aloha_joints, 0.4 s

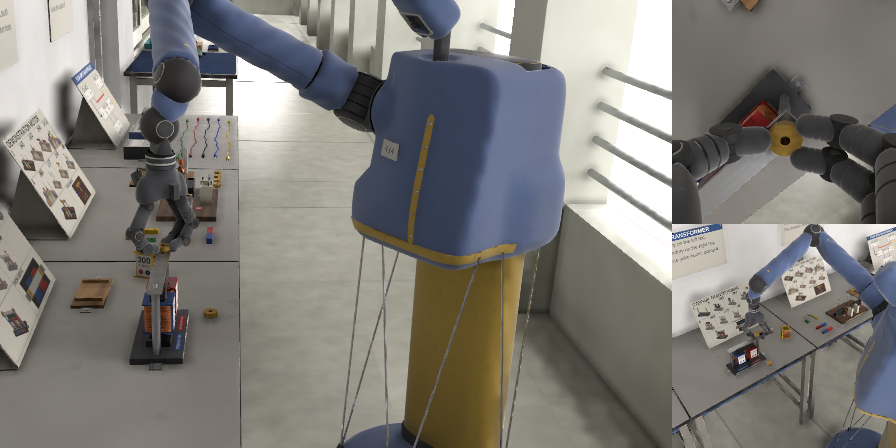R joints 123 26 -122 105 -67 24 -21, 757 -114 158, 0 0 -100, -99 -11 0, 17, tips 0 -22 158, 15 19 159, -15 17 158. Torso joints 626. Base. Camera 1590 1278 780, -65 -69 -33, -74 68 4
[2.146, 0.456, -2.132, 1.830, -1.169, 0.418, -0.367, 0.11, 0.000, -0.022, 0.158, 0.015, 0.019, 0.159, -0.015, 0.017, 0.158, 0.626, 0.000, 0.000, 0.000]

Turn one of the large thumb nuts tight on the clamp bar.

[2.088, 0.484, -2.047, 1.824, -1.254, 0.385, 0.411, 0.02, 0.000, -0.015, 0.156, 0.015, 0.017, 0.157, -0.015, 0.015, 0.157, 0.627, 0.000, 0.000, 0.000]
